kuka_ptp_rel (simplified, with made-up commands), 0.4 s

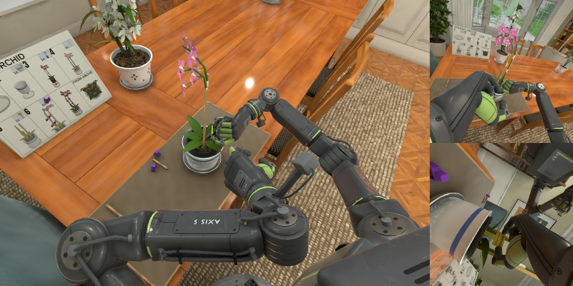R joints 49 45 -34 71 132 -82 -160, 558 -207 950, 63 74 -23, -76 65 -3, 19, tips 18 22 107, 17 68 108, 6 45 63, -10 42 56, -21 40 52. L joints 95 0 -66 129 44 -109 150, 335 -144 1124, 26 -78 -57, -95 -33 1, 10, tips 18 -30 106, 18 -65 108, 6 -43 74, -10 -40 66, -22 -38 59. Torso joints 341. Base. Camera 175 143 1573, 43 -42 -80, -63 -77 7

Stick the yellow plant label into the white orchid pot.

R: PTP_REL {A1 -0.56, A2 -0.20, A3 0.10, A4 -0.47, A5 -0.16, A6 -0.16, A7 -0.79}
R: GRIP(4.1)
L: GRIP(9.1)
